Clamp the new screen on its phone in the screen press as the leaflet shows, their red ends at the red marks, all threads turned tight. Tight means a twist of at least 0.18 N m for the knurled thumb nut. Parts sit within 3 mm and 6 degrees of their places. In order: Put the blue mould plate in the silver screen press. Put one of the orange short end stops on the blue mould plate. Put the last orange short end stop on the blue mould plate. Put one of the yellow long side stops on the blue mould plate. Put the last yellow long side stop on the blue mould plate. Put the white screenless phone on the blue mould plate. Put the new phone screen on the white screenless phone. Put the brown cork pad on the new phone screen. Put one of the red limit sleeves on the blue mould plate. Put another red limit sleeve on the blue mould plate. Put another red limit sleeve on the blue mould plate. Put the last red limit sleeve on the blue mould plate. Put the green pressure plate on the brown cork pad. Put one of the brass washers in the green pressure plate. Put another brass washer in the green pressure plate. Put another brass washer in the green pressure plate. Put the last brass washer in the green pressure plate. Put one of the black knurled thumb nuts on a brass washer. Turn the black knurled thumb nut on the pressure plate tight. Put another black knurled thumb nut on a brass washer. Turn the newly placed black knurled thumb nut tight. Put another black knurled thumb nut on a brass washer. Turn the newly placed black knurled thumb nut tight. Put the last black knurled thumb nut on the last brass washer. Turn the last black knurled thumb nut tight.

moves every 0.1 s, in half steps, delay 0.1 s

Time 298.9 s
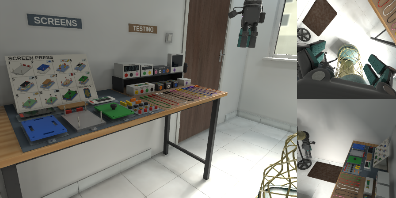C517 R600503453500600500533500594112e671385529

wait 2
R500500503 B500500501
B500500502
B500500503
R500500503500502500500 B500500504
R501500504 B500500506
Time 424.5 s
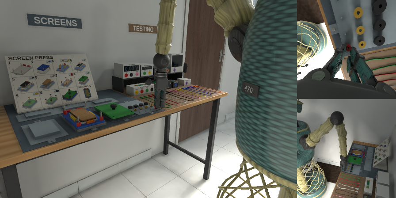C517 R517581494500600500481500598014e532404489

hold
R499492498
R496478498
R477470493500496500500
R442468485500490500500e554496531
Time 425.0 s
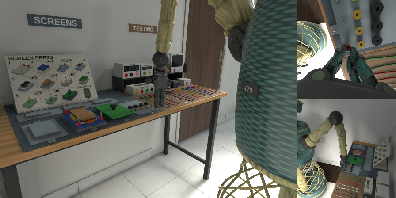C517 R516578494500600500480500598014e535403490

R411472479500484500500e536508532
R394480477500482500500
R387482475500482500500
R388480472498482501500e486530527
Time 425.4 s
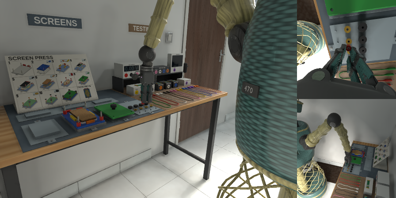C517 R495573490501600500469500595014e542404495

R388480472498480501500e482532525
R389482474500480503500e471534518
R389484474500482503500e463536515
R388486472498482501500e456538510
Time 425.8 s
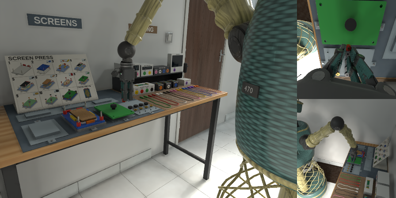C517 R471569484501600500455500589014e537411500

R386488474498480501500e448540503
R390490476500480503500e448540499
R396490476501482502500e448538496
R407492477501486502500
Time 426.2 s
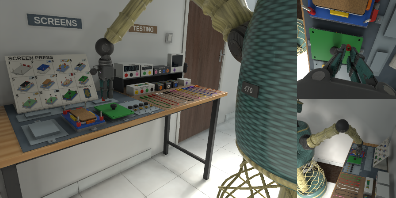C517 R446566479501600500443501582014e526419501

R422496480500488503500
R440502487500490503500
R458504490498492501500
R474504493
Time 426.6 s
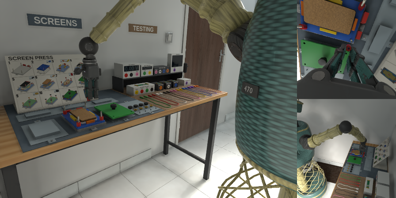C517 R430566476501600500436501576014e516426499

R486504496501498502500
hold
hold
hold
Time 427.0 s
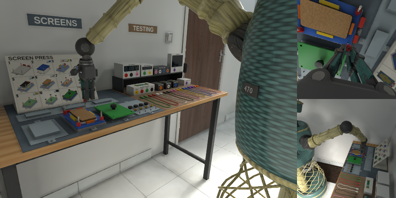C517 R427566475500600500434500575014e513427497

hold
hold
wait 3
R499500498
R499504498
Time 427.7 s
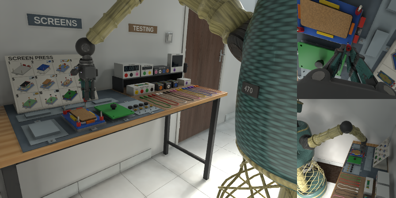C517 R427567475500600500434500576014e513427497

R500506497
R500506497
R502508499
R502508499
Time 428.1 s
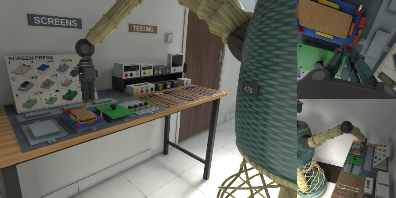C517 R427568475500600500434500576014e512428497

R502508499
R500508497e498510507
R500510497e498510507
R502510499e496506501
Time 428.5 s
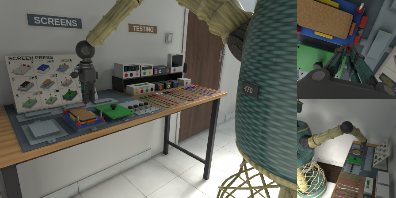C517 R427570475500600500434500575014e511429498

R502508499
R500508497
R502508496
R503508497
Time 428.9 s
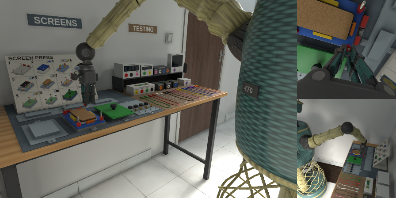C517 R427572475500600500434500576014e510430497

R500506500
R498502501
R497502503
R497504503
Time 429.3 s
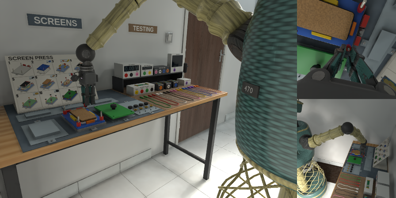C517 R427573475500600500434500576014e509431497

R500506500
R502508499
R500508497500500500500
R500508497
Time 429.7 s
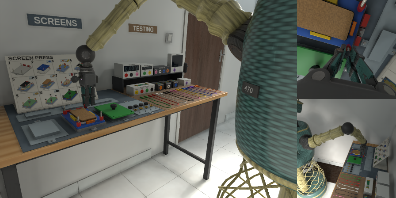C517 R427575475500600500434500575014e509432497

R502508499
R500508500
R500506500
R500504497
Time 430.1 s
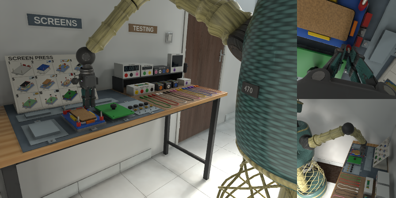C517 R427577475500600500434501575014e508433497

hold
R502502499
hold
hold
R500500500500500500500
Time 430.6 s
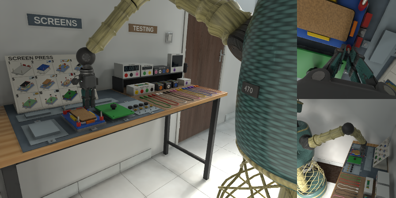C517 R427577475500600499434500575014e508433497

hold
hold
hold
R500500497500500500510
R500500497500500500509
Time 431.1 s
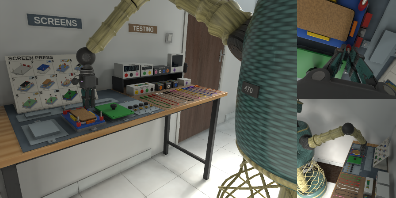C517 R427577475500600499434500575014e508433498

hold
R500498500
R500492500
R502478499502500499500
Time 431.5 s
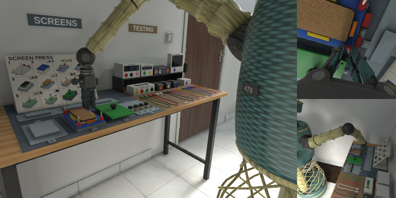C517 R427577475500600499434501575023e508433498

R504464499502504499500
R513450497500518500500
R527452499500538500500
R543472499500560500500e521448472
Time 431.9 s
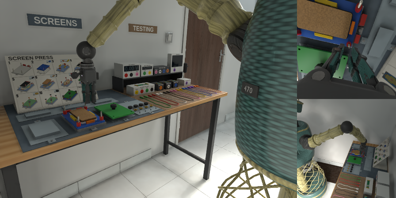C517 R429569475500600499442500581023e511428497

R553494498502576499500e510448458
R558504499502584499500e503450449
R557506498500584500500e500452443
R560506498500584500500e498456440
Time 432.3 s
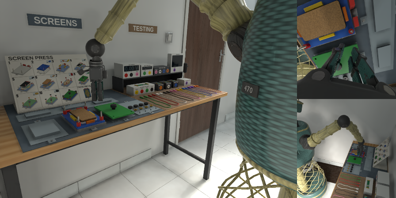C517 R440568475500600500496500600023e514417488

R558504499499582498500
R550504498499576498500
R546504499502568499500
R537504498502554499500
